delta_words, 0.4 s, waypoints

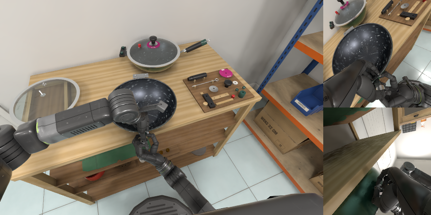R -72 571 317, -12 -61 78, -99 1 -14, 3, tips 17 34 105, 20 59 107, 6 45 75, -9 41 67, -21 40 61. L -63 547 296, 12 93 -34, 0 -34 -94, 49, tips 15 -17 124, 21 -78 125, 4 -83 125, -12 -75 122, -28 -90 109. Base. Head -10 52. Camera 630, 0 79 61, 100 0 0

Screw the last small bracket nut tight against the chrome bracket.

R right 0 close 3t493505500i505493499r500500499l500500500 L down 1 tipaway 0 close 15t499492499i500505500m500503500r500501500l500500500 B500500500
